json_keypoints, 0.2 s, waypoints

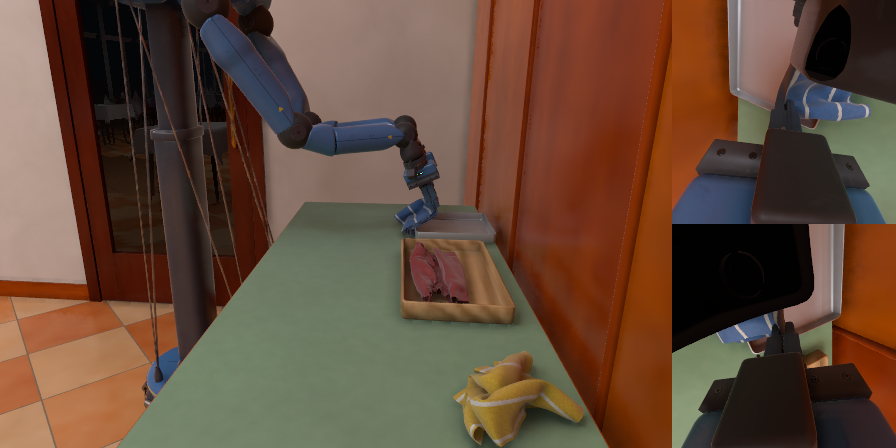R 652 7 102, 42 7 -91, 91 -5 41, 6. L 654 115 110, 41 -8 -91, -91 -3 -41, 2. Base. Camera 530 -1427 468, -11 95 -29, 99 12 -1
{"right": {"points": [602.5, -1.1, 210.5, 640.5, 7.9, 96.2, 664.5, 6.6, 107.1]}, "left": {"points": [604.6, 124.6, 219.1, 644.1, 114.4, 105.7, 664.3, 115.0, 114.9]}, "base": [0.0, 0.0, 0.000]}

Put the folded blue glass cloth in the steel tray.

{"right": {"points": [623.5, -3.1, 198.1, 662.2, 6.5, 84.3, 684.2, 5.4, 94.3]}, "left": {"points": [624.1, 124.3, 206.1, 665.0, 114.2, 93.3, 683.1, 114.7, 101.6]}, "base": [0.0, 0.1, 0.000]}
